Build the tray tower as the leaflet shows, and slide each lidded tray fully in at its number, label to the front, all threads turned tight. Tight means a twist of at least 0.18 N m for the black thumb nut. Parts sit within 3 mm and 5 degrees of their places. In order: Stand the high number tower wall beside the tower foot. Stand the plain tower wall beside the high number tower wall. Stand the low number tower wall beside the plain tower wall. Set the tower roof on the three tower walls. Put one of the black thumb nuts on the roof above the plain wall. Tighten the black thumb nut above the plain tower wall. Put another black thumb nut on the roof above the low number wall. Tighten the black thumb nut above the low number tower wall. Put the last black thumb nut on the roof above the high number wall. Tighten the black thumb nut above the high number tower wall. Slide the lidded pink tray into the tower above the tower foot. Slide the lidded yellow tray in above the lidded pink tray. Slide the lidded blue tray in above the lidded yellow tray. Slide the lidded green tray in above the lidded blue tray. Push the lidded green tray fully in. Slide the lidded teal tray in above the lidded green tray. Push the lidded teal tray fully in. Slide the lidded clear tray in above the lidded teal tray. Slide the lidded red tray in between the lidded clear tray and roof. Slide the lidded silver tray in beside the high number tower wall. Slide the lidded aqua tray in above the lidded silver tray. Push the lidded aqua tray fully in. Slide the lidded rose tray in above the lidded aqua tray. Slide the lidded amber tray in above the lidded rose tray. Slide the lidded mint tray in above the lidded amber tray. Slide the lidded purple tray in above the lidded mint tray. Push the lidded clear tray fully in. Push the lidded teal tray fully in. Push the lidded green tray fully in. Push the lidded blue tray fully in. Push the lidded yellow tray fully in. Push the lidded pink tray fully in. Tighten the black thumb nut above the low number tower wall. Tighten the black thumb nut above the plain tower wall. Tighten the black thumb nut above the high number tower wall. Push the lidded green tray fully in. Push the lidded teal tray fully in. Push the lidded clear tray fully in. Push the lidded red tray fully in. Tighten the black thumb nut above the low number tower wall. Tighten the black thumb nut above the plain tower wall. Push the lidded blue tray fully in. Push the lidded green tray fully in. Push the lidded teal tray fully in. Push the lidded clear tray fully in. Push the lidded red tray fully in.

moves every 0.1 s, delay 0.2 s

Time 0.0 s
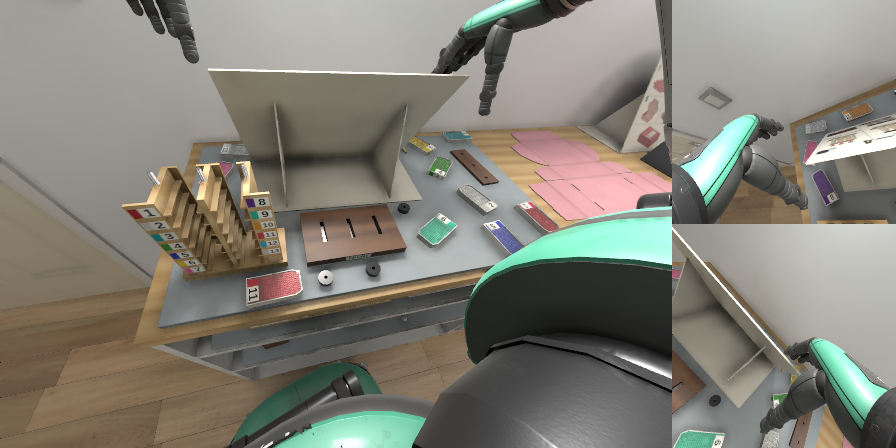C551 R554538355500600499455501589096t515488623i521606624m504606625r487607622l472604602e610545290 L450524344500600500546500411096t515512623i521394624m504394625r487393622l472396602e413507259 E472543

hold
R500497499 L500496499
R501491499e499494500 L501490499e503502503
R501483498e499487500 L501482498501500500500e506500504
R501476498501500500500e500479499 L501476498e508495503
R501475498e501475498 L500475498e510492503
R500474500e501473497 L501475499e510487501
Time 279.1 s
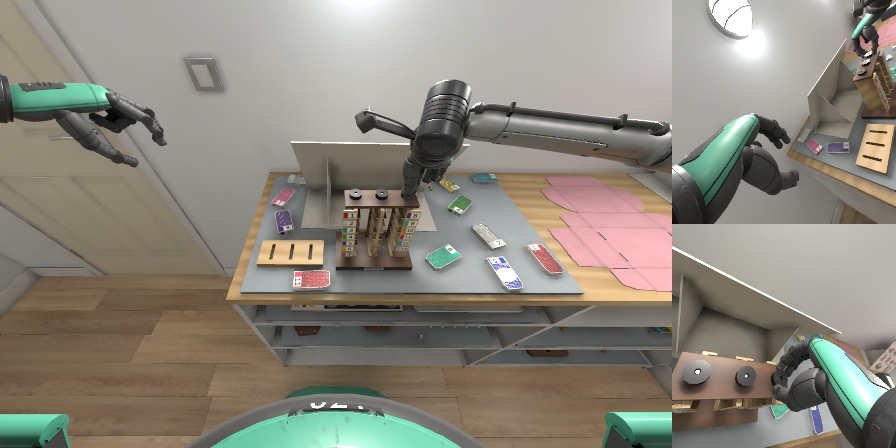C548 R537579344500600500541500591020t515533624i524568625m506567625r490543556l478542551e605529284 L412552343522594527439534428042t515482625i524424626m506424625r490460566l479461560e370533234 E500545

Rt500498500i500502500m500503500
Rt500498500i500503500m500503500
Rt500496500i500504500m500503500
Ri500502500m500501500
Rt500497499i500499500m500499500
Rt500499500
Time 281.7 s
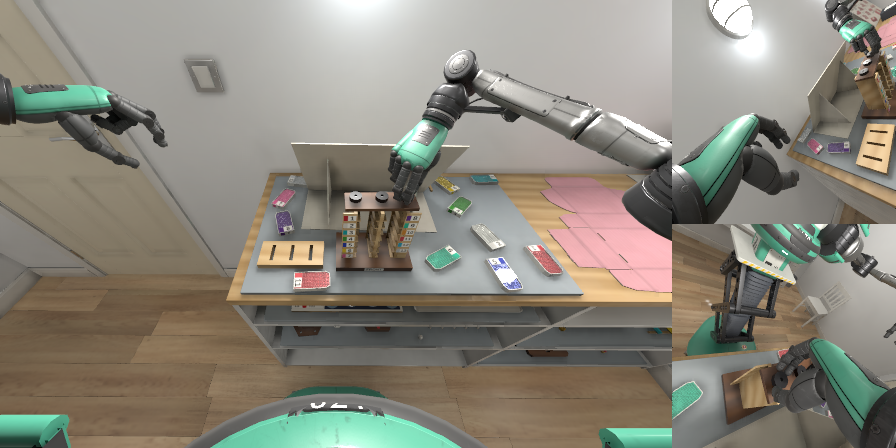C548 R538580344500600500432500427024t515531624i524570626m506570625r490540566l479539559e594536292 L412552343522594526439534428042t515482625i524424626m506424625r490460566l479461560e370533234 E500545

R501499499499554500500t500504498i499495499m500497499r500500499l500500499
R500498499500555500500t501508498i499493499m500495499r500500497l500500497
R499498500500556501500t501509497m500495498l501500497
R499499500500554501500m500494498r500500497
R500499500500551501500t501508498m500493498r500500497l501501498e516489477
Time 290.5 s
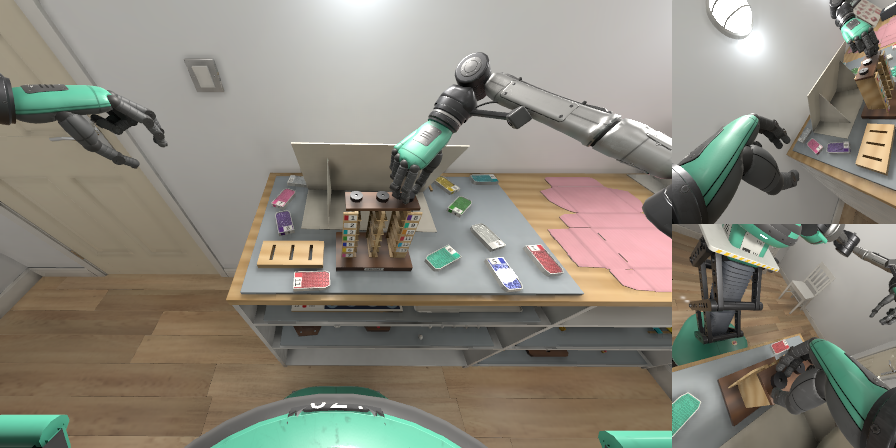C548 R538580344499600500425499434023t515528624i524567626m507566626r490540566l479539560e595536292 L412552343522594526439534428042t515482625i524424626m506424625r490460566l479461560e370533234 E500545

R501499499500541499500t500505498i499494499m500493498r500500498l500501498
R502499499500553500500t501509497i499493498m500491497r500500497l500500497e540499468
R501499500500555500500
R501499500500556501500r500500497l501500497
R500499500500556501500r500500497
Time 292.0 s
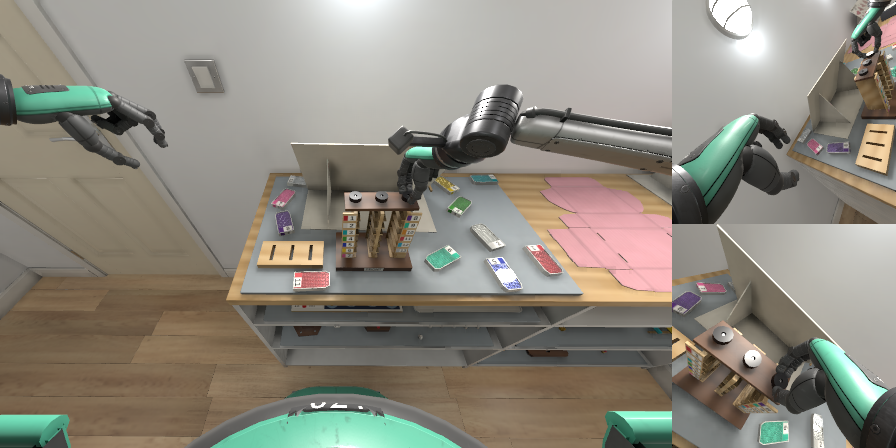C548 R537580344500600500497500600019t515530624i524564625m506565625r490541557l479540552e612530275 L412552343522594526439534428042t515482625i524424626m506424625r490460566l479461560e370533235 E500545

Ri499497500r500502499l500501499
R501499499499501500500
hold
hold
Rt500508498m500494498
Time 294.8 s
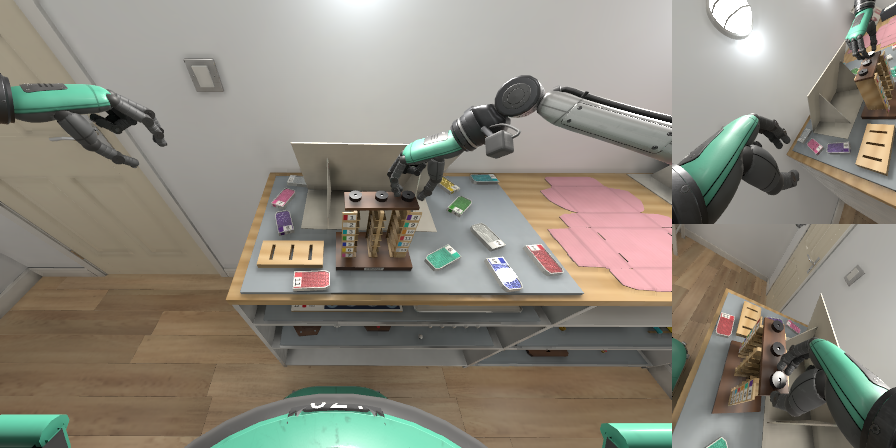C548 R538579344500600500405500530033t515523625i524571625m506570625r490540566l479539559e613534274 L412552343522594527439534428042t515482625i524424626m506424625r490460566l479461560e370533235 E500545

R499500500500478501500
hold
hold
hold
hold
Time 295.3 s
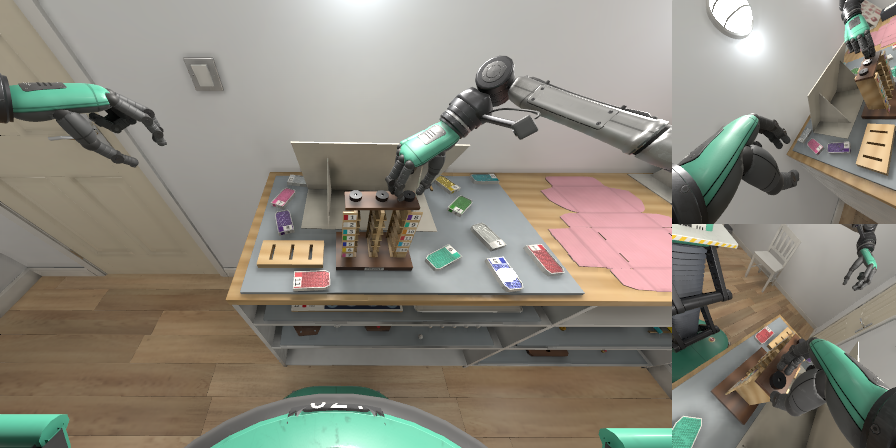C548 R538579344499600500404499474033t515523625i524571625m506570625r490540566l479539559e605536283 L412552343522594526439534428042t515482625i524424626m506424625r490460566l479461560e370533234 E500545

R500501499
R501501498t500505500i500497500m500497500
R501501498t500507500i500495500m500495500
Ri500495500m500495500
Rt500506500i500495500m500495500
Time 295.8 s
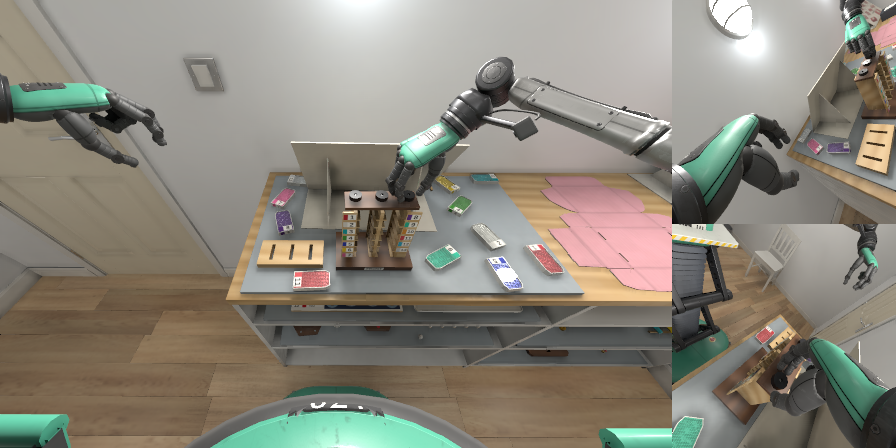C548 R538580343500600500403499474029t515525625i524570625m506569625r490540566l479539559e606536283 L412552343522594526439534428042t515482625i524424626m506424625r490460566l479461560e370533234 E500545

Rt500505500i500495500m500500499
Rt500501500i500494500
Rt501507498i499497499m500495498
Rt502517494i499494497m500490497r500500498l500500498
Rt502521493i498492497m500488497r500500497l501500497
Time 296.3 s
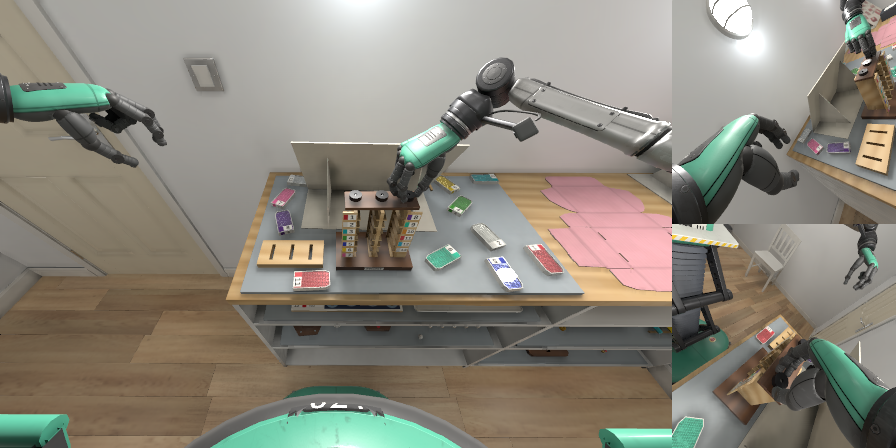C548 R538580343500600500403499474021t515530625i524564626m506567625r490540566l479539559e606536283 L412552343522594527439534428042t515482625i524424626m506424625r490460566l479461560e370533235 E500545

hold
R500500500500501500500i498491497r500500497l501501497
R500500500500509500500r500500497
R500500500500519500500l500500498
R501499500500523500500r500500497l500500498e515495483
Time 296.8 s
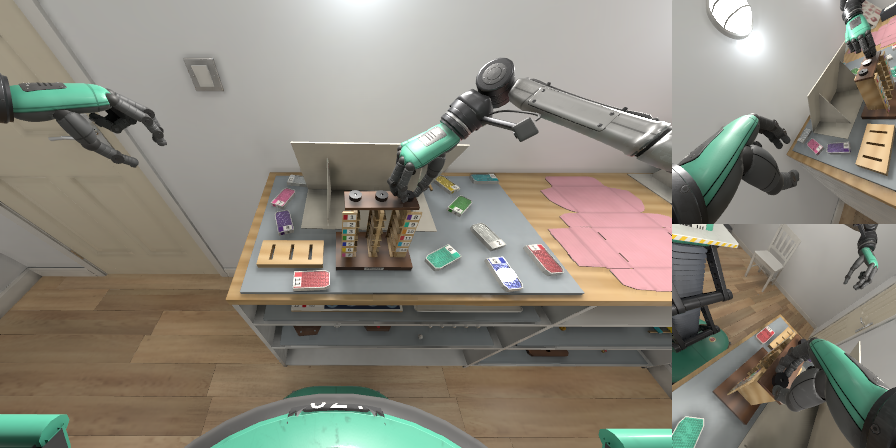C548 R538580343499600500403499474018t515532624i524564625m506566626r490540562l479540556e606536283 L412552343522594526439534428042t515482625i524424626m506424625r490460566l479461560e370533234 E500545

R501499499500523500500
R501500500500521500500r500501497l500501498
R500500500500518500500t503522492i499490497m500488495l500501498
R500499500500511500500t503523491
Rr500501499l500501499
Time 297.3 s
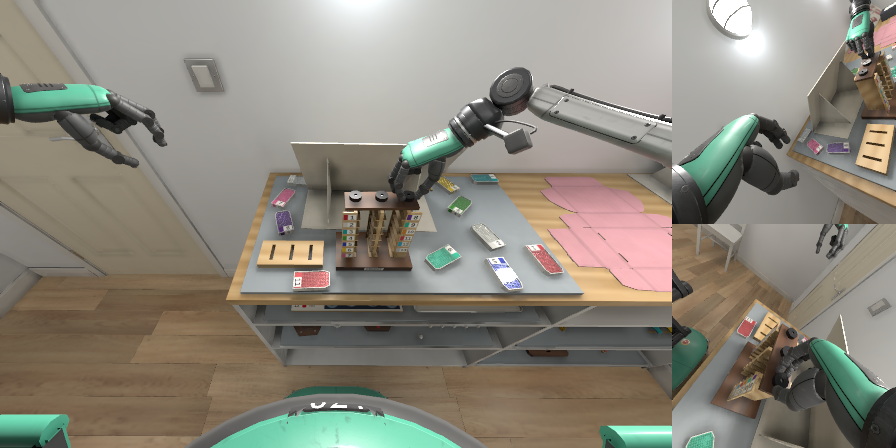C548 R538580343500600500401500512018t515532624i524564625m506566626r490540558l479540553e612535276 L412552343522594527439534428042t515482625i524424626m506424625r490460566l479461560e370533235 E500545

hold
Rm499487495r499501499
R501499500499504500500
R501500500499521500500
R501500499500536500500
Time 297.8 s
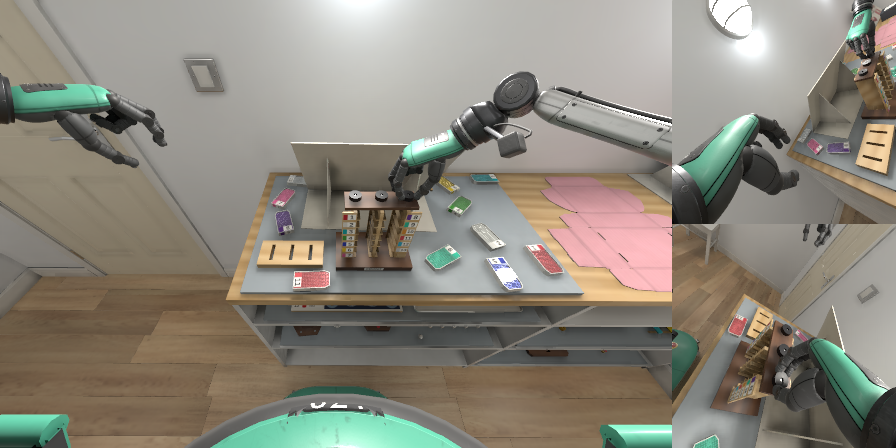C548 R538580343500600500403500522017t515532624i525564625m506566626r490542556l478542551e613534274 L412552343522594526439534428042t515482625i524424626m506424625r490460566l479461560e370533234 E500545

R500499499500528500500i497488497r500501499
R500499500500512500500t503525490i497487496m500485494
hold
hold
hold
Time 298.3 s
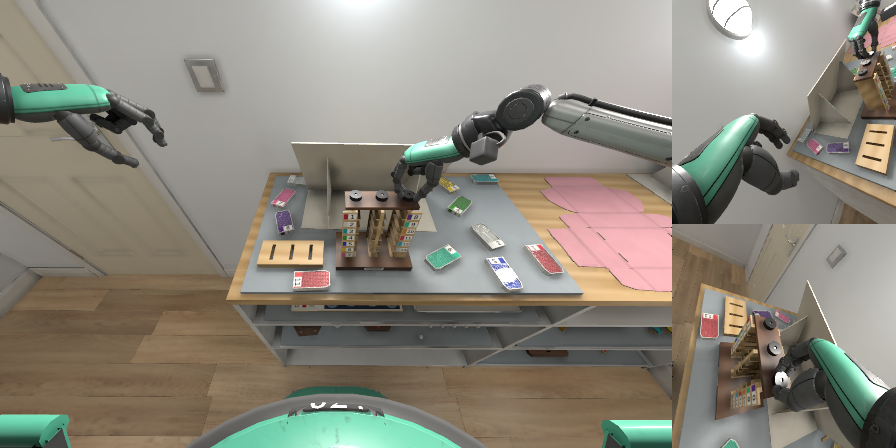C548 R538580343500600500418500557017t515532624i524564625m506566625r490543556l478542551e616533270 L412552343522594527439534428042t515482625i524424626m506424625r490460566l479461560e370533235 E500545

R501500499499519500500t502519494i498491497m499489496e503494495
R501500499499536500500t502518494
R500500499500528500500
R500500500500511500500
hold
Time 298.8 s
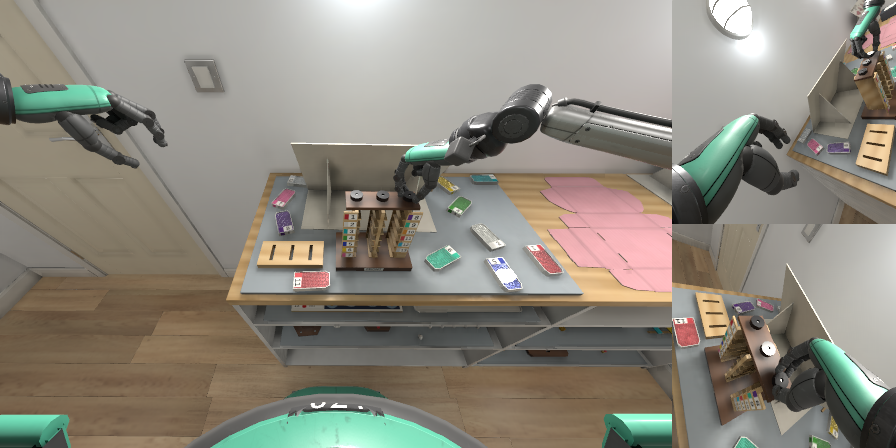C548 R538580343500600500439500579018t515532624i524563625m506566625r490543556l478542551e617531268 L412552343522594527439534428042t515482625i524424626m506424625r490460566l479461560e370533235 E500545

Rt503521493i498490497m500488496
Rt503524491i498489496m500487495
R501500500500509500500t504526489i497488495m500486494
R501501499499527500500
R500500500499536500500t504526490i497489496
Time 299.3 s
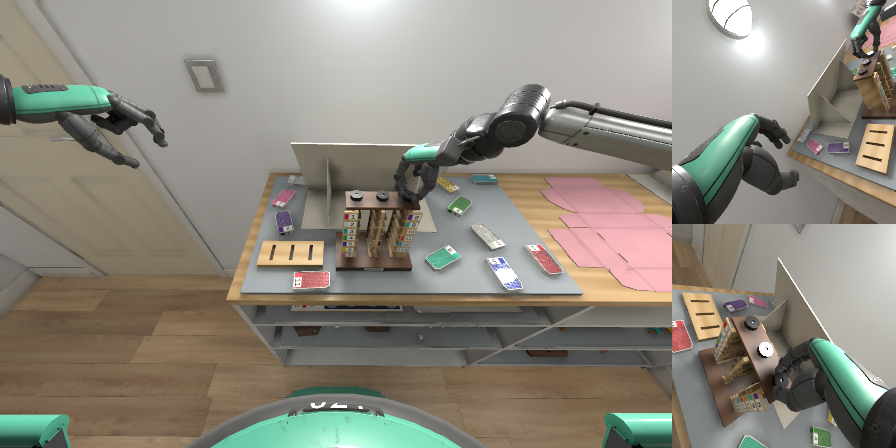C548 R538580344500600500444500583017t515532624i524563625m506565625r490543556l478542551e617531268 L412552343522594526439534428042t515482625i524424626m506424625r490460566l479461560e370533235 E500545

R500500500500524500500t503519494i498491498m499489496
R500500500t504521492i498489497m499488495
Rt505524491m499486495
Rt506526490i498488496
R501500500500504500500
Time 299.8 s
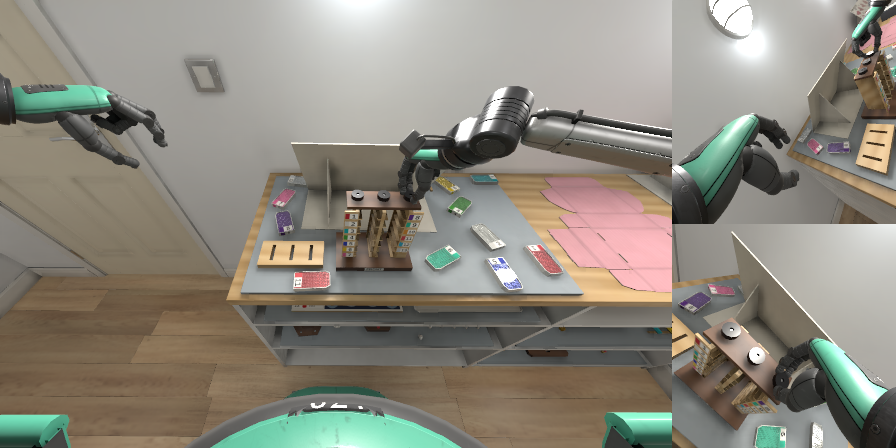C548 R538580343500600500478500598018t513532624i524563625m506566625r490543556l478542551e615531271 L412552343522594527439534428042t515482625i524424626m506424625r490460566l479461560e370533235 E500545

R500500500499515500500m500485494e493495509
R500501499499522500500
R500501499500515500500
R501500499500506500500
hold
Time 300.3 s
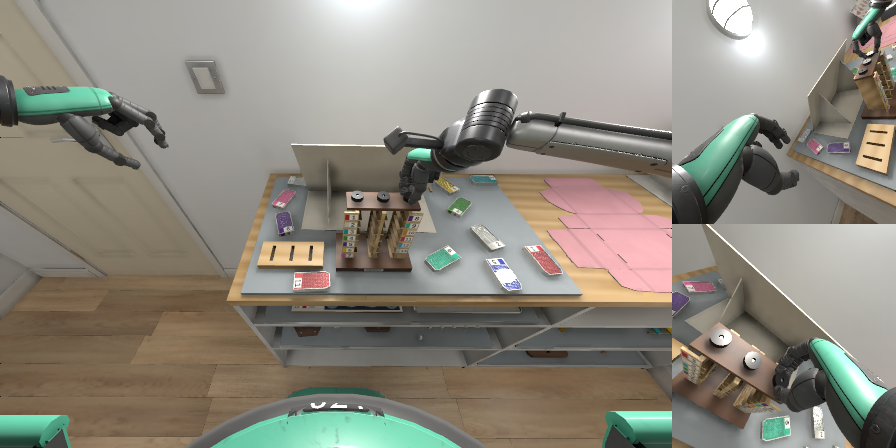C548 R538581344500600500499500600017t513532624i524563625m506566625r490543556l478542551e613530274 L412553343522594526439534428042t515482625i524424626m506424625r490460566l479461560e370533235 E500545

hold
R501501500499511500500t508526490i497488496
R500501500499519500500
R500501499500515500500
hold
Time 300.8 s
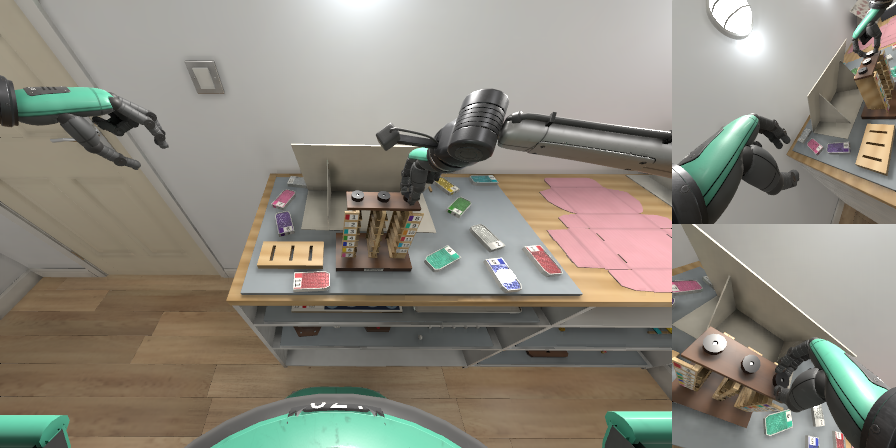C548 R538580344499600500511500599017t513532624i524563625m506566625r490543556l478542551e612530276 L412553343522594527439534428042t515482625i524424626m506424625r490460566l479461560e370533235 E500545

hold
hold
Rt505514496i499494498m500492497
Rt499500500i500499500m500499500
Rt500499500i500501500m500501500
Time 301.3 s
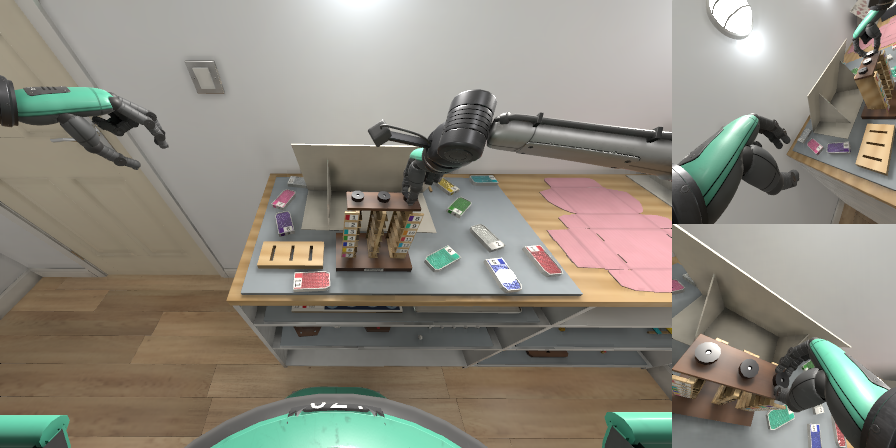C548 R538580344499600501519499598017t513532624i524563625m506566625r490543556l478542551e610530278 L412553343522594527439534428042t515482625i524424626m506424625r490460566l479461560e370533235 E500545

R501501500499500500500t500499500i499502500m500501500
Rt501498500i499502500m500502500
Rt501498500i499502500m500502500
Rt501490500i500507500m500507500r500499504l501498502
Rt502492500i500509500m500504500l500499503
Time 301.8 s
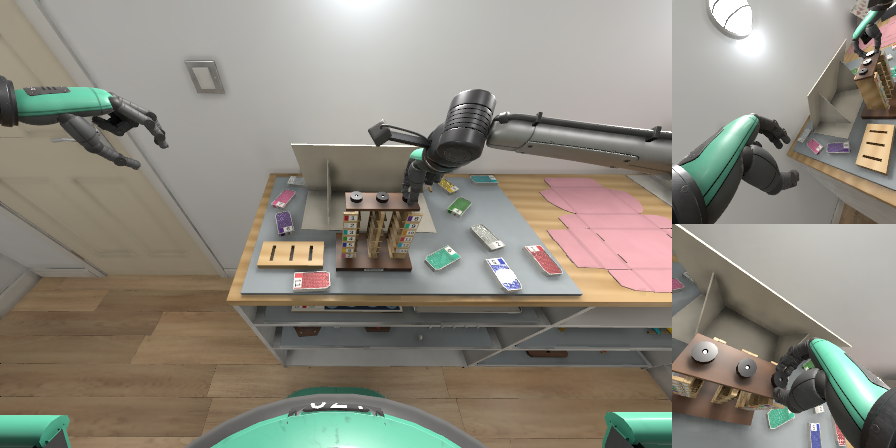C548 R538581344500600500520500598024t513529624i524566625m506569626r490543556l478542551e610530278 L412553343522594526439534428042t515482625i524424626m506424625r490460566l479461560e370533235 E500545

Ri500506500r500498507l501498506
Rt501499500i500501500
R500499500500488500500i500498500r500500504l500500502
R500499500500466500500r500500502l500500502
R501499499501453500500r500500502e520502473
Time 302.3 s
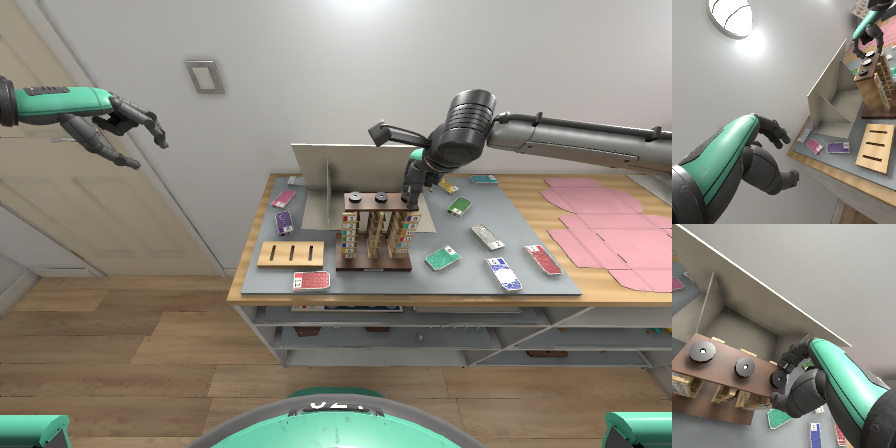C548 R538581344500600500513500599037t515521624i524573625m507573626r490541563l479539557e611530277 L412553343522594526439534428042t515482625i524424626m506424625r490460566l479461560e370533234 E500545

R501498500501451500500
R501498500501452501500r500500502l501500501
R500498501501453501500
R500499501501454501500
R500499501501453501500l500500501
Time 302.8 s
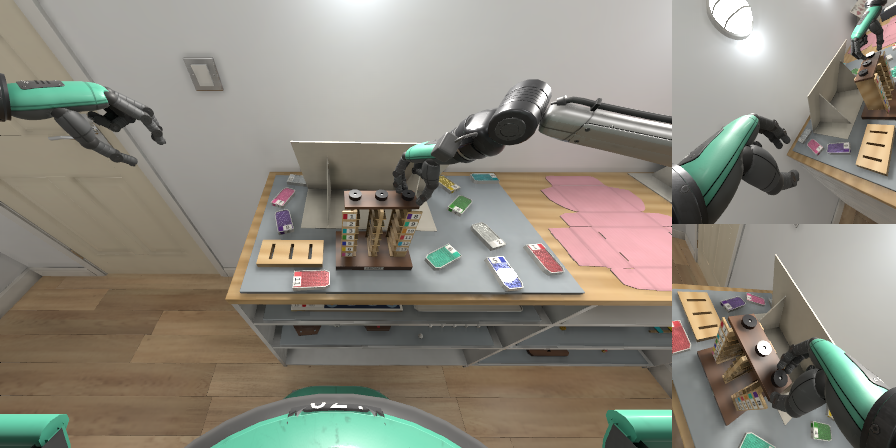C548 R538579343501600499439501579036t515521624i524572625m507573626r490541566l479539559e617530268 L412551342522594527439534428042t515482625i524424626m506424625r490460566l479461560e370533235 E500545

R500499501501451501500e486504521
R500500500501449500500
R499500500501447500500
R499501500500459500500
R499500500500480501500
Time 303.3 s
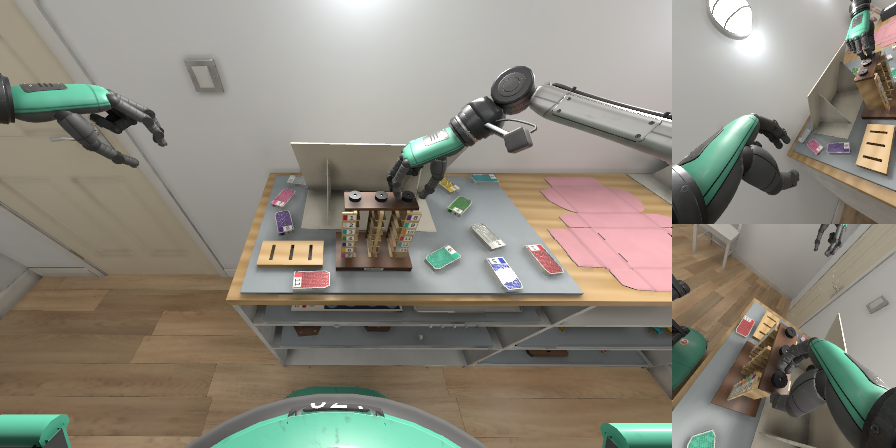C548 R538580343500600500400500501036t515521624i524572625m507573626r490541566l479539560e611534276 L412552343522594527439534428042t515482625i524424626m506424625r490460566l479461560e370533235 E500545

hold
hold
hold
hold
Rt500504500i500496500m500496500
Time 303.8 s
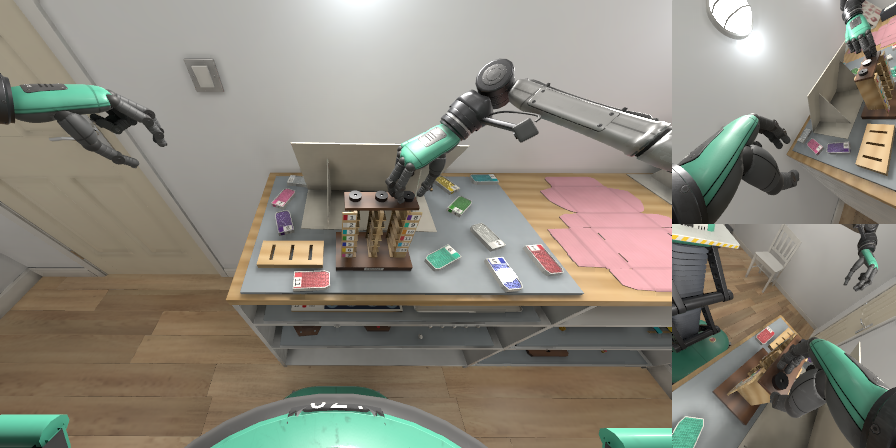C548 R538580343499600500404499473036t515521624i524572625m507573626r490541566l479539560e605536283 L412552343522594527439534428042t515482625i524424626m506424625r490460566l479461560e370533235 E500545

Rt500505500i500495500m500494500
R500500500t500505500i500495500m500494500
Rt500505500i500494500m500494500
Rt500504500i500495500m500494500
Rt500504500i500494500m500499499
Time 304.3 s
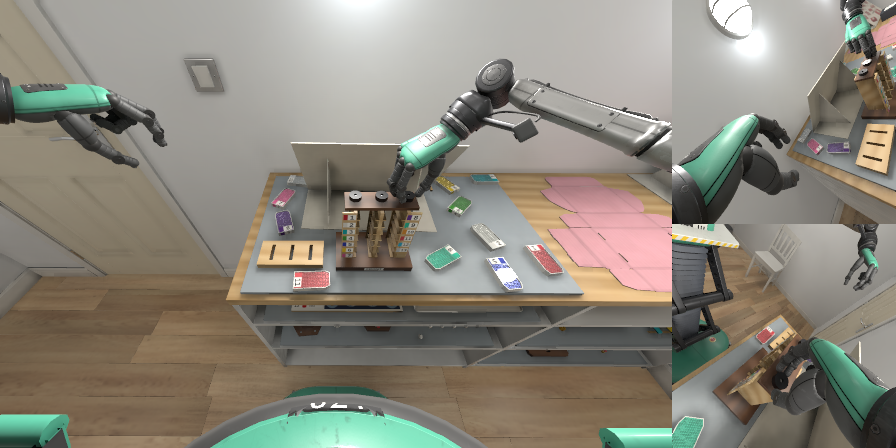C548 R538580343499600500404499474026t515526624i524567625m507567626r490541566l479539560e605536283 L412552343522594527439534428042t515482625i524424626m506424625r490460566l479461560e370533234 E500545

R500500500500500499500t500504500i500494500
Rt500501500i499499500m500497499
Rt501511497i498495498m499491498r500500498l500500499
Rt502519493i498491496m499488496r500500497l501500497
hold
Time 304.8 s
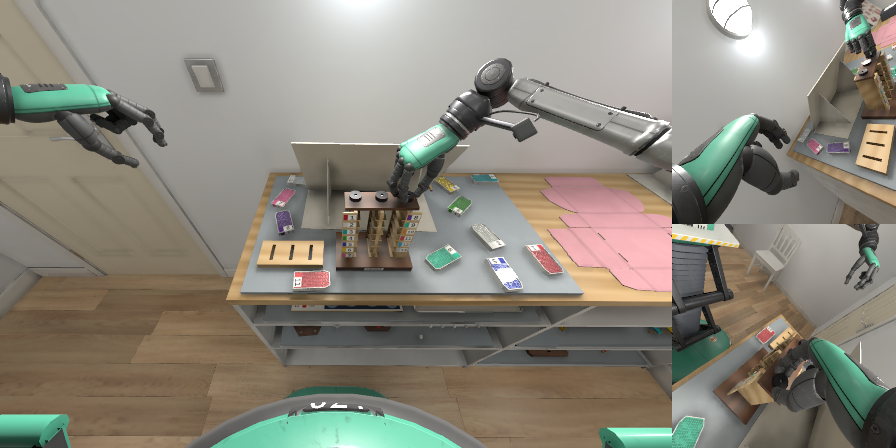C548 R538580343500600500404500474020t515529625i524563626m507565626r490541566l479539560e605535283 L412552343522594527439534428042t515482625i524424626m506424625r490460566l479461560e370533235 E500545

Rt502519494i499490497m500488496r500500497l501501497
R501499500500502500500r500500497l501500498
R501499500500511500500t501520494i498490497l500500498
R501499501500519500500t502521493m499487495r500500497l500500498e512496487
R501500500500523500500t503522492i498490496l500500498
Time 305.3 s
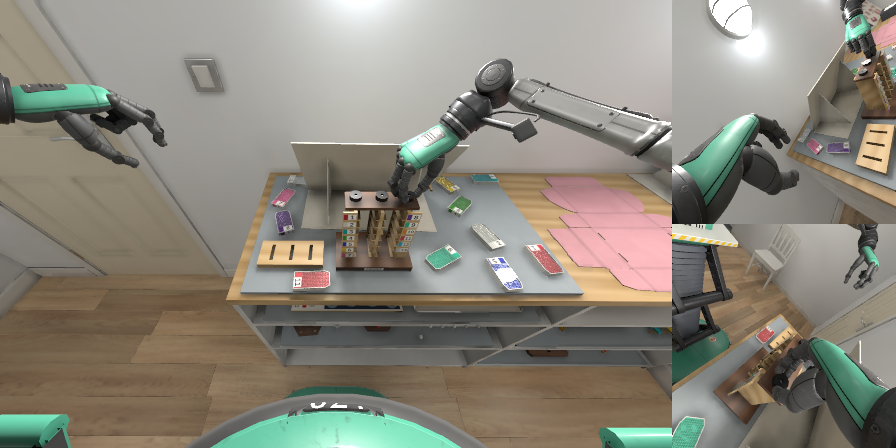C548 R538580343500600500403500476017t515530624i524561625m507564626r490541562l479540556e606535283 L412552343522594526439534428042t515482625i524424626m506424625r490460566l479461560e370533234 E500545

R501500500500523500500t505525491i498489496m499485494r500501497l500501498
R501500500500522501500t507527490m499483493r500501497l500501498
R501500500500518501500t509527490l500501498
R501500500500511500500t511527490m499482492r500501498
Rt513527490l500501499
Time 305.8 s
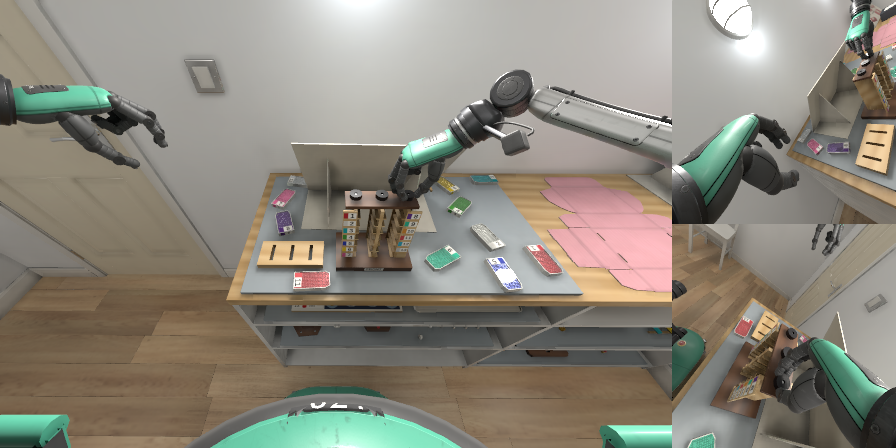C548 R538580344499600500401499516016t508531624i523558624m507566626r490541558l478541552e612535276 L412552343522594526439534428042t515482625i524424626m506424625r490460566l479461560e370533235 E500545

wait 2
Rt510520494i499494498m498487495r500501499
Rt503506499i500498500m499496499r500501500
Rt500499500i500501500m500501500r500499500
Rt500499500r500499500
Rt500498500i499502500m500501500
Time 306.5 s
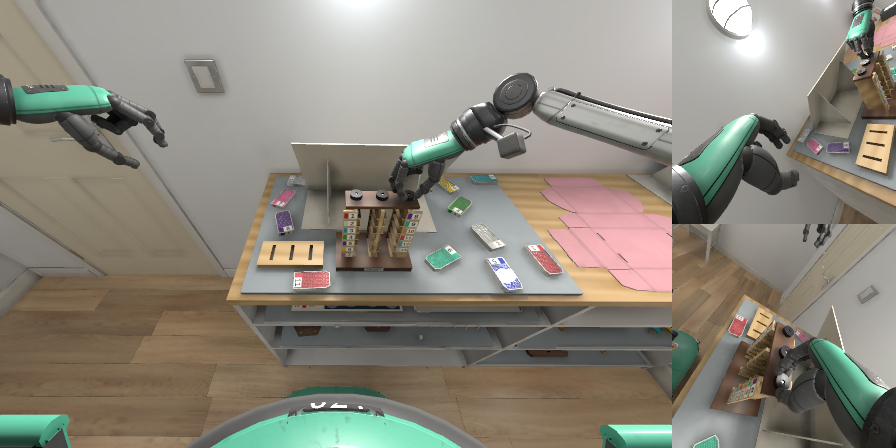C548 R538580343499600500402499522017t509531624i524559625m507566626r490543556l478542551e613534274 L412552343522594527439534428042t515482625i524424626m506424625r490460566l479461560e370533235 E500545

Rt500498500i500502500m500502500
Rt502494500i500508500m500505499r500499502l500499501
Rt504492500i500513500m499507498l501497503
Rt505494500i499513500r500499506l500499503
Rt504497500i500507500m499501499r500499504l501499505
R500499500500497500500t503499500i500501500m499498500
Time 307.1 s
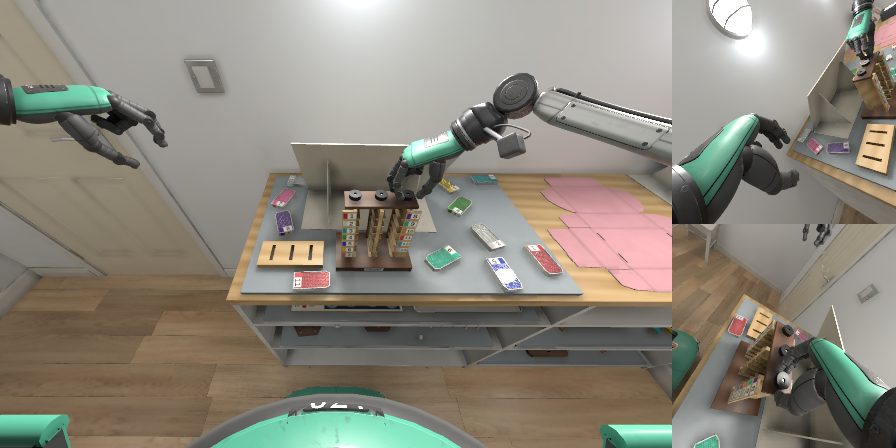C548 R538580343500600500402500522031t510524624i524567625m508573626r490541558l478541552e613534274 L412552343522594527439534428042t515482625i524424626m506424625r490460566l479461560e370533235 E500545

R500499500500485500500i500498500r500500502l501499504
R499499500500473500500r500500502e486500518
R499500500500468500500l500500502
R499499500500471500500r500500502
R500500500500482500500l500500501
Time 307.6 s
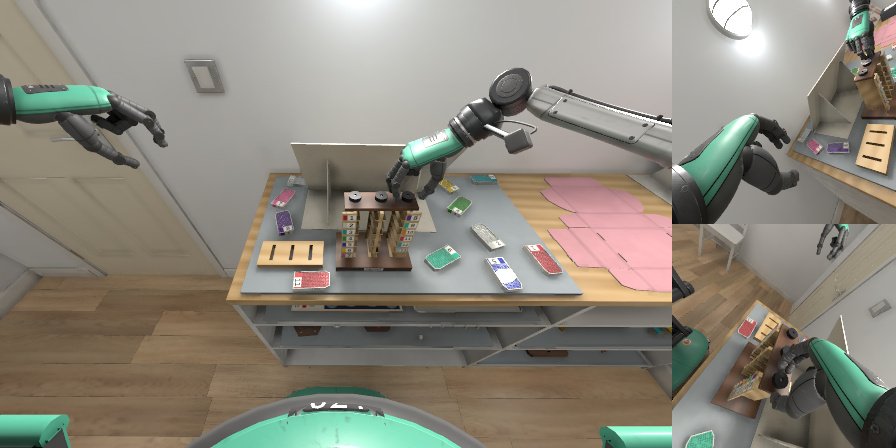C548 R538580344500600500400500501037t514521624i523573625m506573625r491540563l479539558e610534278 L412552343522594527439534428042t515482625i524424626m506424625r490460566l479461560e370533235 E500545

Rr500500502
hold
R500499499
hold
hold
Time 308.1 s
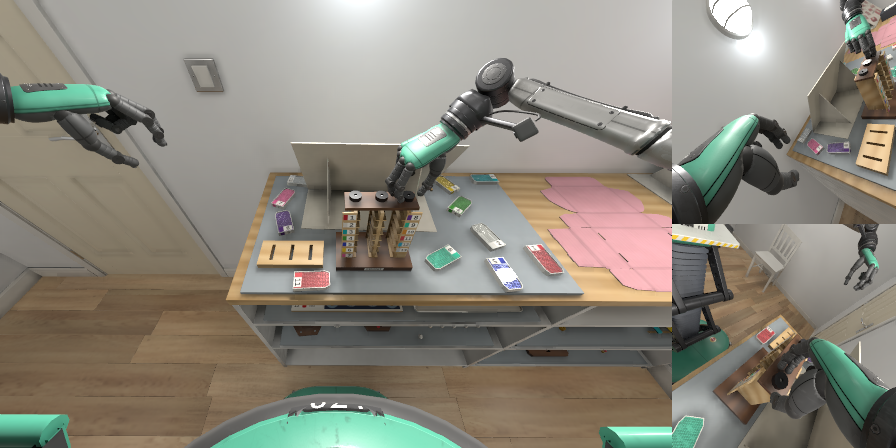C548 R538580343500600500404499473037t515521624i523572625m506573625r491540566l479539560e605535283 L412552343522594527439534428042t515482625i524424626m506424625r490460566l479461560e370533235 E500545

R499500501
R499500501i500501500
R499500501t500504500i500497500m500496500
hold
Rm500496500
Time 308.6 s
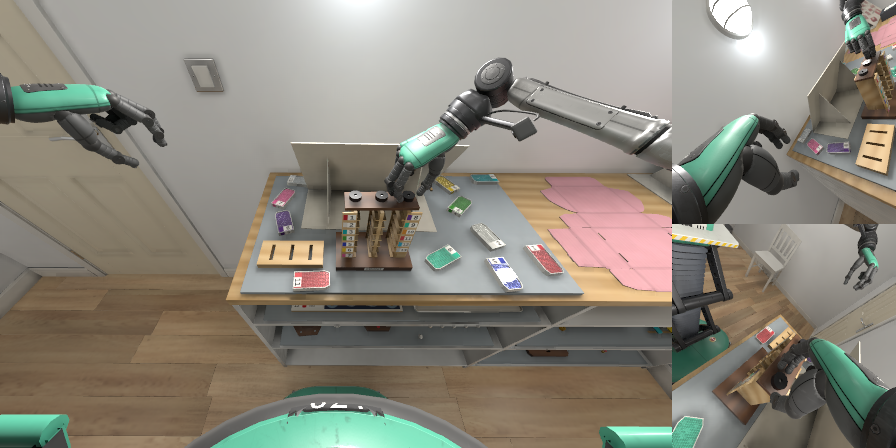C548 R537580344500600500404500474036t515522624i523572625m506572625r491540566l479539560e605535284 L412552343522594526439534428042t515482625i524424626m506424625r490460566l479461560e370533235 E500545

R500500500t500503500i500497500m500496500
Rt500503500i500497500m500496500
R500500500t500503500i500497500m500496500
Rt500503500i500497500m500496500
Rt500503500i500497500m500496500
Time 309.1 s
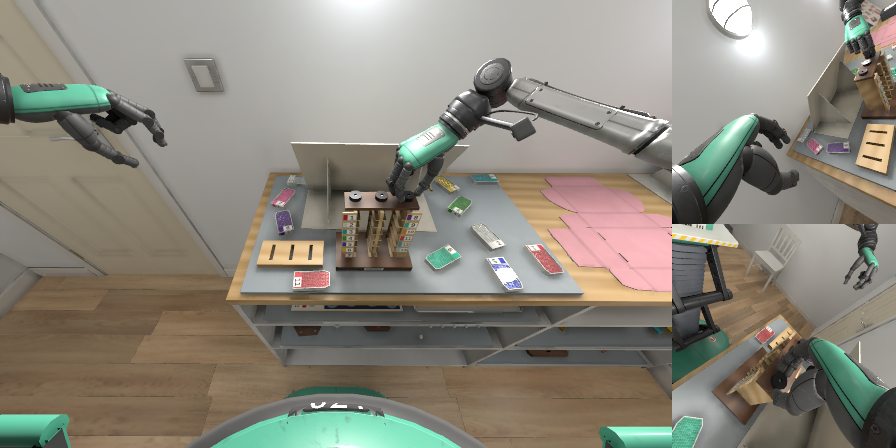C548 R537580344500600500404500474025t515526624i523567625m506566625r491540566l479539560e605535284 L412552343522594526439534428042t515482625i524424626m506424625r490460566l479461560e370533235 E500545

Rt500499500i500497500m500501500
Ri500496500m500501500
Rt500501500i500501500m500499499
Rt501511498i499497499m500494498r499501499l500500499
Rt502516496i499494498m500491497r500500497l500500497
Rt501513497m500493498l501500497
Rt501515496i499493498m500492497r500500497
Rt501517495i499492498m499490497r500500497l501501497
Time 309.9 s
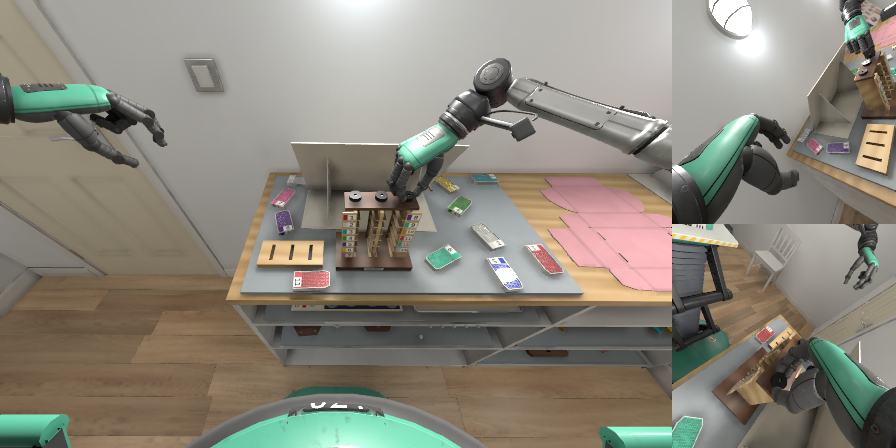C548 R537580344500600500404500474020t515529624i523564625m506564625r490540563l479539557e605535284 L412552343522594526439534428042t515482625i524424626m506424625r490460566l479461560e370533234 E500545

R500500500500506500500
R500500500500515500500t501518494m499490496r500500497
R501500500500521500500m500490496r500500497l500500498
R501500500500524500500e514495484
R501499500500523500500t505520494i499492498m500488495r500501498l500500498
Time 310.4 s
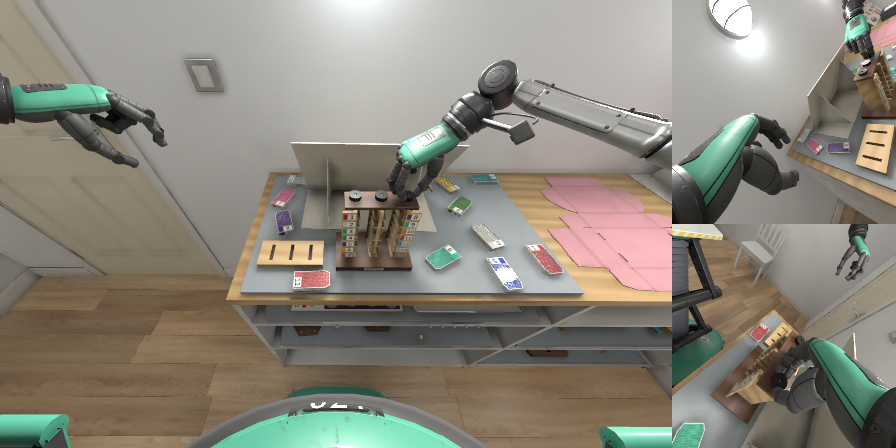C548 R537580344500600500400500492018t513530624i524563625m506564625r491540559l479540554e608535280 L412552343522594527439534428042t515482625i524424626m506424625r490460566l479461560e370533235 E500545

R501499500500520500500t507523492i498491497m499486494l500501498
R501500500500514500500t509525491i498490496m499484493r499501499
Rt510524491r499501499
R501499500500502500500t511524492l500501499
Rt512524491r500501499
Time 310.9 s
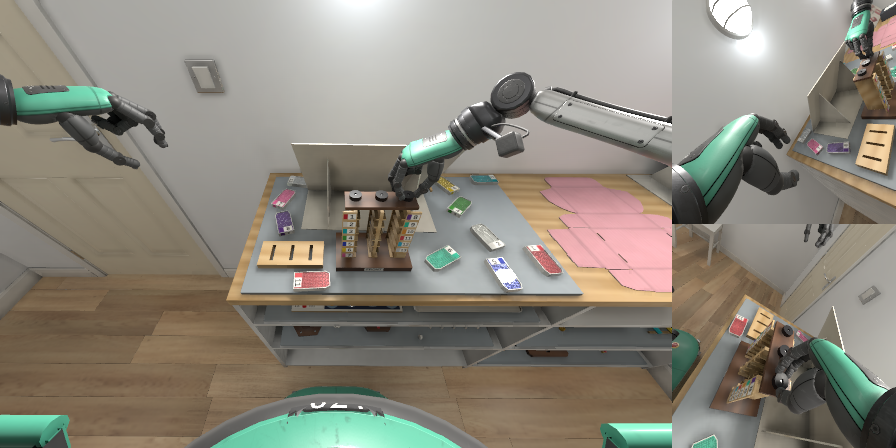C548 R538580344500600500402500521016t509532623i524561624m505564625r490541557l479541551e613534275 L412552343522594526439534428042t515482625i524424626m506424625r490460566l479461560e370533235 E500545

hold
R500499500500502500500
R500500500500509500500t513524491i497490497r500501499
R501500500500513500500
hold
R501500500500503500500t513524491i497489496
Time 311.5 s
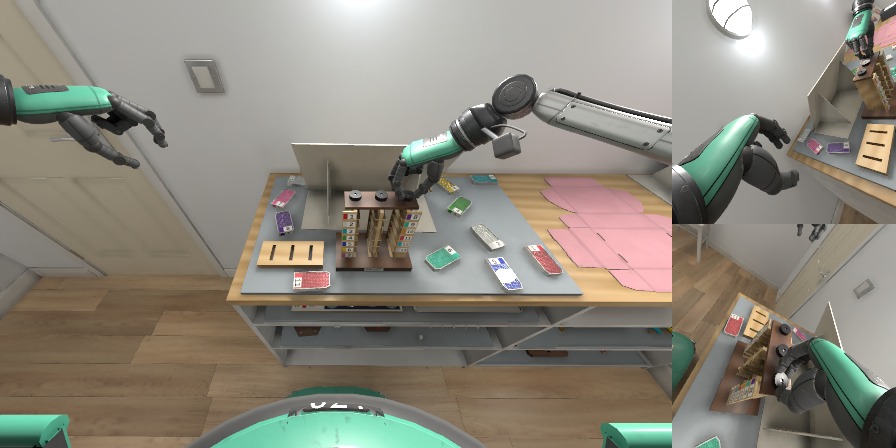C548 R537580344500600500404500529016t510532623i524562624m505564626r490542556l478542551e613534274 L412552343522594526439534428042t515482625i524424626m506424625r490460566l479461560e370533234 E500545

hold
hold
R501500500500505500500t514524490m500484492
R501500500500508500500
R501499500500506500500
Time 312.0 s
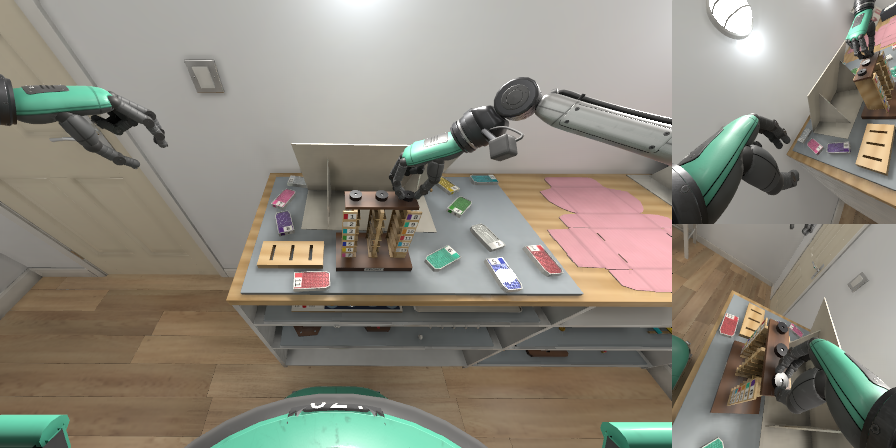C548 R538580344499600500406499534016t512531623i524562625m505564626r490543556l478542551e614534273 L412552343522594527439534428042t515482625i524424626m506424625r490460566l479461560e370533235 E500545

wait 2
Rt509519494i498491497m500487495
Rt503506498i499497499m500496498
Rt500499500i500501500m500501500
R500500500t500499500i500502500m500501500
R500500500t500498500i500502500m500501500
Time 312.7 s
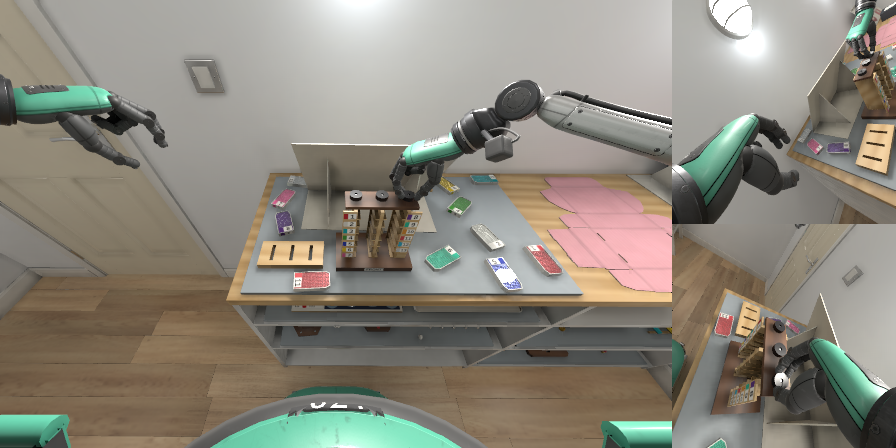C548 R538580344500600500408499539018t514531624i525562625m506564626r490543556l478542551e615533272 L412552343522594526439534428042t515482625i524424626m506424625r490460566l479461560e370533235 E500545

Rt500498500i500502500m500501500
Rt501494500i499505500m500505499r500499502l500499501
Rt501493500i499508500m500506499r500497503l501497503
Ri499508500r500498506l500499504
Ri500503500r500499504l500499503
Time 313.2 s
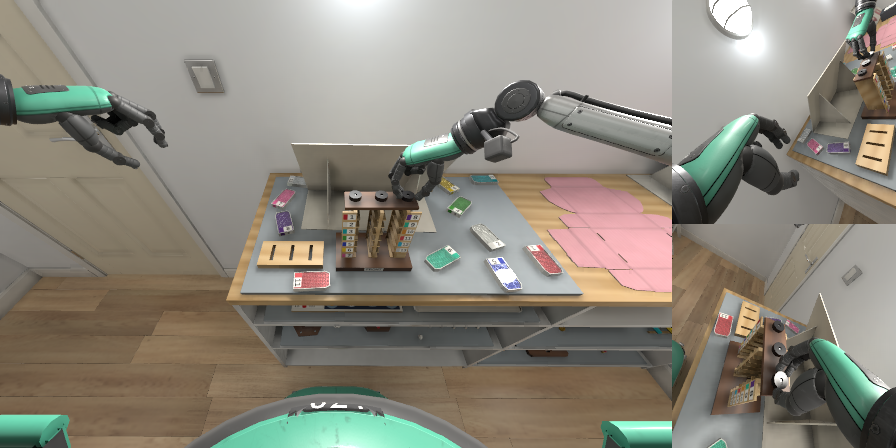C548 R538580344500600500408499540025t513527624i525567625m506568626r490542556l478542551e615533272 L412552343522594527439534428042t515482625i524424626m506424625r490460566l479461560e370533235 E500545

Rt501497500i500502500m500503500r500500503l500500505
R500496500t501497501i500502501r500501504
R500492500l501500504
R500488499i500501500
R500485499t500499500r500500502
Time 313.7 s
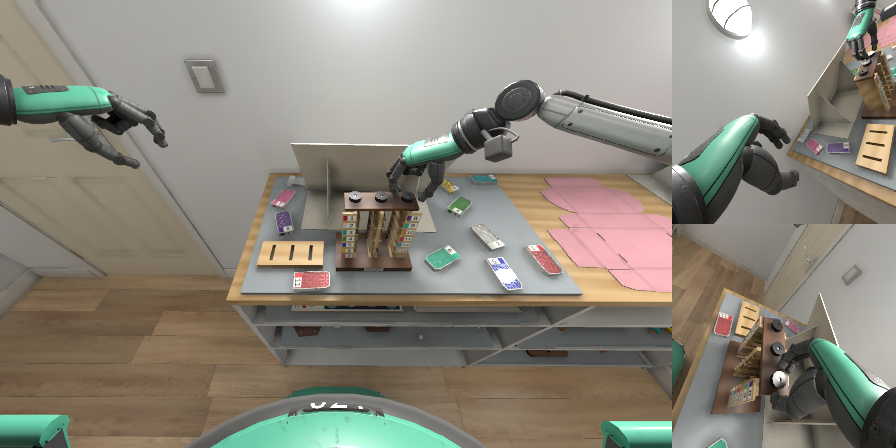C548 R538580344500600500408499540039t515520624i524574625m506574625r490540562l478539557e615533272 L412552343522594527439534428042t515482625i524424626m506424625r490460566l479461560e370533235 E500545

R500483500
R500484500r500499501e499491501
R500491500e499493501
R500497500
hold
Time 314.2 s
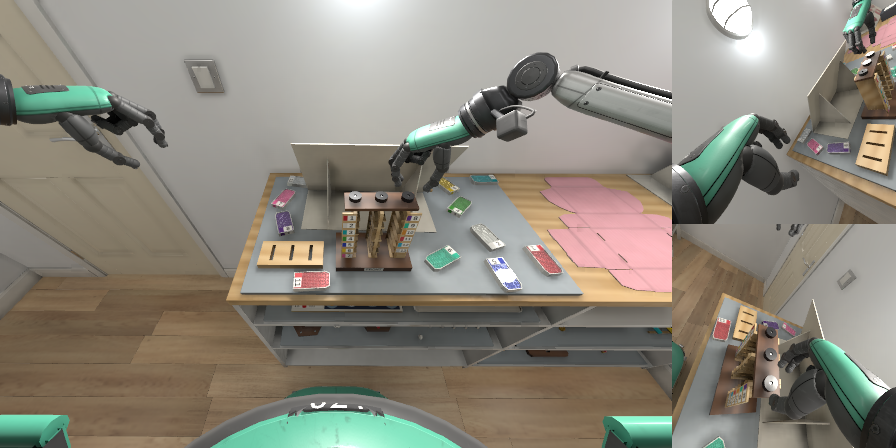C548 R538571344500600501408499540042t515518624i524575625m506575625r490540566l479539559e615530272 L412552343522594526439534428042t515482625i524424626m506424625r490460566l479461560e370533235 E500545

hold
hold
Lt500503501i499496501m500504498
Lt500512501i497486501m499518488
Lt500523500i495476500m499530468
Lt500526498i493476497m500526458
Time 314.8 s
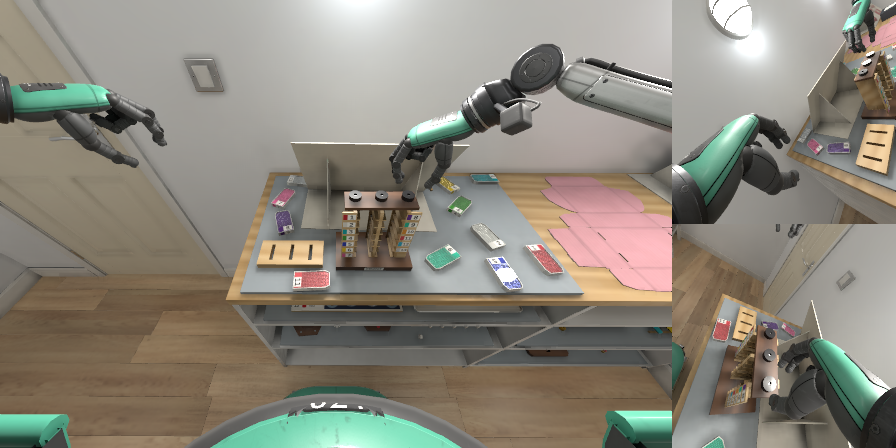C548 R538571344500600500408500540042t515518624i524575625m506575625r490540566l479539559e614529272 L412552343522594527439534428043t515482625i524424626m506425625r490460566l479461560e370533235 E500545

Lt500519497i494484496m501513464
Lt500510498m501503484
Lm501501494
Lm500500496
hold
